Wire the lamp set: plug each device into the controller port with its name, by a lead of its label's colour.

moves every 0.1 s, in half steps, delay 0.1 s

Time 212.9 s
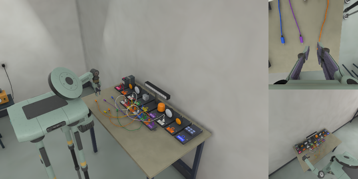C533 R400798691504600495414501449024e339755625

R480534495
R488522498
hold
hold
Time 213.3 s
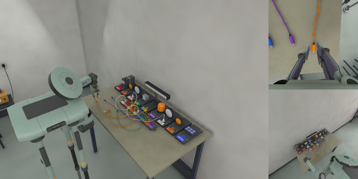C533 R393808689500600500411500455024e334758622

R500500500
hold
R500500500
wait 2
R500508500
R500520500
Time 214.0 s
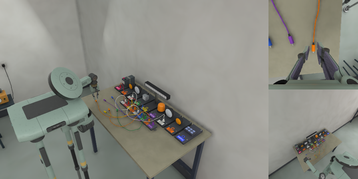C533 R393808689500600500411500455024e334759622

R498532500
R498536500
R500536498
R500530498
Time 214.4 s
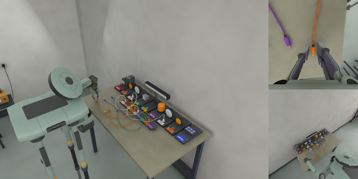C533 R393815689500600500411500455024e333761622

R500518500
R500510500
hold
R500502500
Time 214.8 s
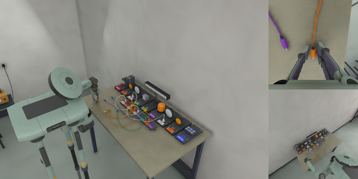C533 R393819689500600500411500455024e332764622

R500500500500500500476
hold
hold
hold
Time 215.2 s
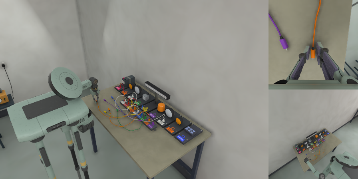C533 R393819689500600500411500455016e332764622

hold
hold
hold
hold
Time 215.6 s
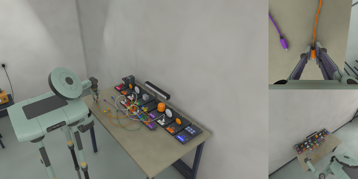C533 R393819689500600500411500455013e332764622

hold
hold
R508484504
R516466509500498498500
R524452513494490496500
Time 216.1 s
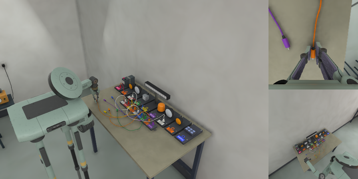C533 R394817690501600500411500455013e333763622

R531444517488482494500
R539442521484476491500
R549444526482470487500
R555452530483468485500
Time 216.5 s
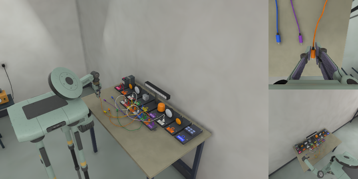C533 R401805694507599490419500442013e341759628

R559460532483470485500
R563468534483470485500
R565476536485470484500
R567482536487468482500
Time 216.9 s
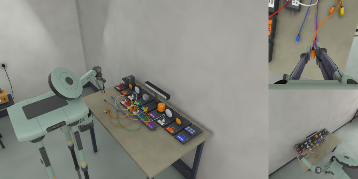C533 R415796701522596481435500424013e354758636

R567488536489470480500
R567492534489470480500
R569496534489468478500
R567498532493468478500
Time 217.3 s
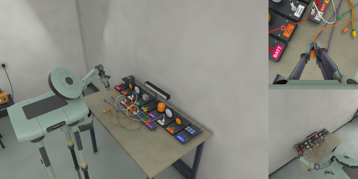C533 R428794707538590479451500413013e366761642

R567496532493468478500
R567498532493470478500
R567500534495470476500
R567504536497468476500
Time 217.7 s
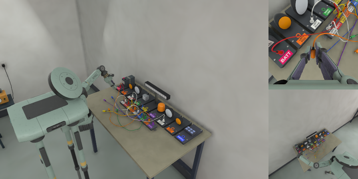C533 R443793714556581484473500404013e372765644

R565506536499468476500
R567510536499468476500e494524502
R567516534501470478500
R563524530501470478500
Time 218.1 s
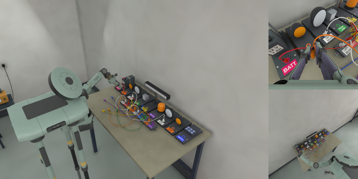C533 R458795722571570497496500400013e373771645

R557530524503472480500
R547534516503480484500
R538536509504488490500
R528530505502494496500
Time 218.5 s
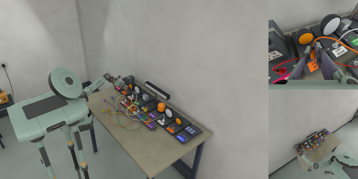C533 R471802728580559513516500401013e372778646

R518520503
R508510502
hold
hold
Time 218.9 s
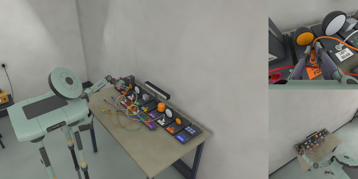C533 R475805728580558515518500402013e373781646

hold
hold
R500508500
R502514500
R502516500
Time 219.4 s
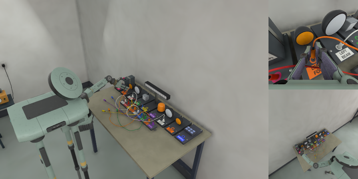C533 R475807728580558515518501402013e373781646

R502514500
R500512500
R498508500
R496508498
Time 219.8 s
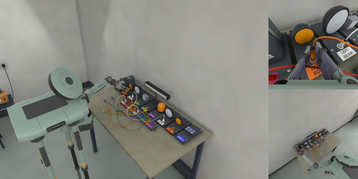C533 R475809728580558515518501402013e373783646

R494508498
R490506498
R486506498
R482506499
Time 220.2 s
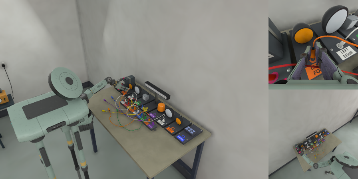C533 R475809728581557515518501402013e372784646

R478508499
R480510499
R482510501
R486512500
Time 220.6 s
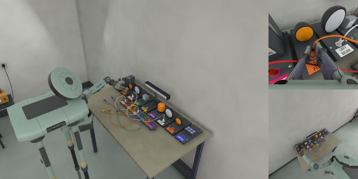C533 R472808727581556515518501402013e370784645

hold
R492510502
hold
hold
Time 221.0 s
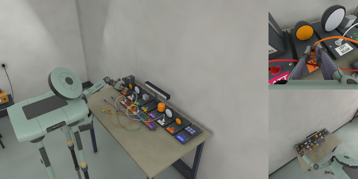C533 R470808727581556515518501402013e369784645

R498518502
R500524502
R502528504
R502532504
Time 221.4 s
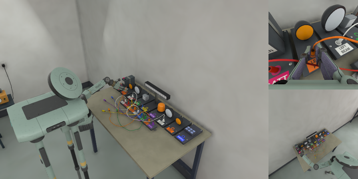C533 R470809727581556515518501402013e368784645

R500532502
R500524502
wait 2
R500516502
R500508502
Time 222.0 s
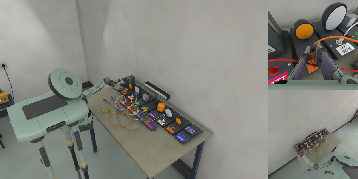C533 R471810727581556515518501402013e369785645

R498502502
R498498502
R498496502
hold
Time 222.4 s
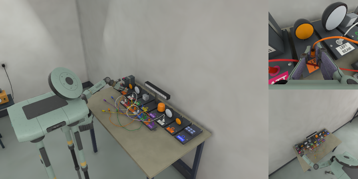C533 R471810727581557515518500402013e369784645

hold
R498496500502498500511
hold
hold
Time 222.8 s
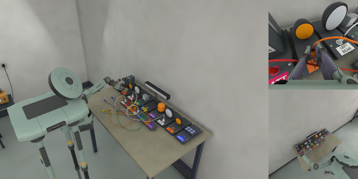C533 R471810727580558515518500402014e369784645

hold
hold
hold
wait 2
R486488498
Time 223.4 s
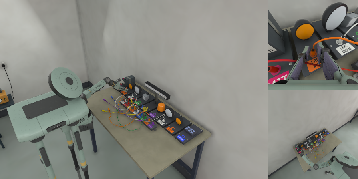C533 R471809727580558516518501402024e369784645

R474474495
R464454493500502502500
R462440491498504506500
R462420491496510514500
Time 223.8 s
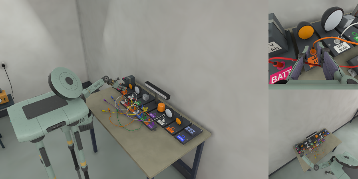C533 R467806727580558516518501402024e365781644

R464412487497514522500
R461418467497516526500
R454432446497516528500
R449458428497516528500
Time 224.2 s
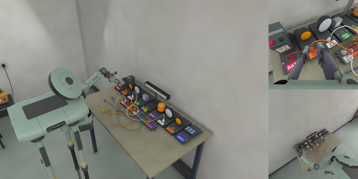C533 R458788724574567509511501401024e367766643

R449480414497518528500
R451498406499518528500
R455508404499518528500e449462464
R457514403499518528500
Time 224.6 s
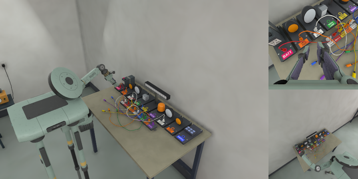C533 R446780705556583499497501400024e358756637

R457516403501518528500
R457518403501518528500
R457520403501518528500e461494471
R457526405503518526500e463502475
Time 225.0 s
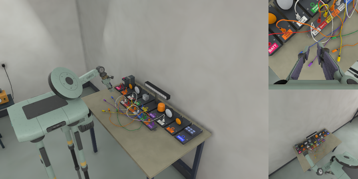C533 R438783686540591495486501401024e348749629

R457534405505518528500e463494469
R461544409505518528500e469484467
R463554415505516526500e473494473
R467562427505516524500e476524491
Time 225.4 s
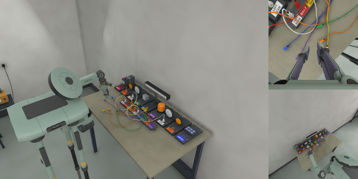C533 R427790664518598495471501404024e340747622

R474562441505514520500e484530501
R482560455505510516500e488520500
R487550468502506510500e492512498
R491536480500504504500
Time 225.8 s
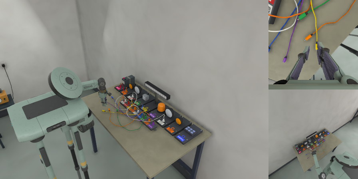C533 R422803651502600499462500407024e336751620

R496522488
R498510494
hold
hold
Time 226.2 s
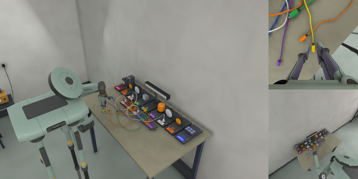C533 R420809648500600500461500408024e334753620

hold
hold
R500508500
R498520500500498502500
R498530500500496502500
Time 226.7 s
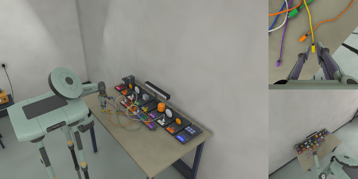C533 R420809648500600499461500408024e334753620

R500534502502496500500
R500534500
R500528500
R500518500
